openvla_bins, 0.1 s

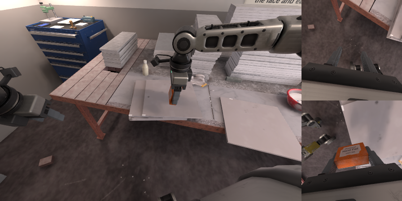R 96 -26 474, 1 69 72, 7 -72 69, 73. L -332 56 378, -1 40 92, 100 -3 3, 55. Base. Head -17 46. Camera 1313, 0 -69 -72

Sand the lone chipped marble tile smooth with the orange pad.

128 128 128 128 128 128 164 128 128 128 128 128 128 128 128 128 128 128 128
